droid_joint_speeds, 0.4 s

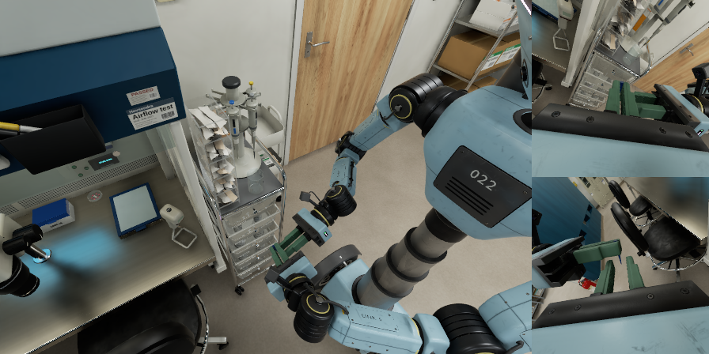R joints -8 29 -29 129 -26 -49 -104, 428 -177 1007, 94 9 -33, -6 -90 -44, 22. L joints 42 -6 -41 62 -97 67 -45, 456 -181 1025, -15 -91 -39, -93 -1 37, 5. Torso joints 417. Camera 633 66 1679, -33 -56 -76, -86 50 0

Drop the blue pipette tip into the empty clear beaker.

[0.10, -0.03, -0.02, -0.11, 0.03, 0.03, 0.00, 0.80, 0.00, 0.00, 0.00, 0.00, 0.00, 0.00, 0.00, 1.00, 0.000]
